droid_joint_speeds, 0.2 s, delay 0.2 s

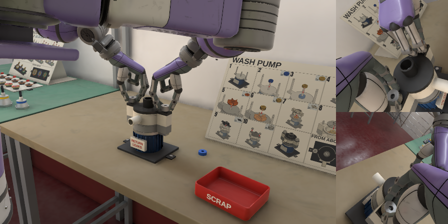R joints 93 33 -93 78 120 -66 -73, 469 -62 159, 0 1 -100, -30 95 0, 18, tips 17 30 124, 24 63 125, 6 63 125, -10 42 56. L joints 94 44 -98 111 57 -50 42, 468 62 158, -1 0 -100, -80 60 1, 17, tips 14 -30 124, 24 -61 125, 6 -64 125, -10 -42 56. Torso joints 521. Base. Camera -167 -525 416, 77 55 -33, 59 -81 3

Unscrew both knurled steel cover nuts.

[0.10, -0.69, -0.21, -0.90, -0.09, -1.03, -1.62, 0.96, 0.000, 0.000, 0.000, 0.000, 0.000, 0.000, 0.000, 0.000, 0.000, 0.000, 0.000, 0.000, -0.15, -0.54, 0.16, -0.13, -0.25, -1.43, 1.63, 0.97, 0.000, 0.000, 0.000, 0.000, 0.000, 0.000, 0.000, 0.000, 0.000, 0.000, 0.000, 0.000, 0.000, 0.000, 0.000, 0.00]
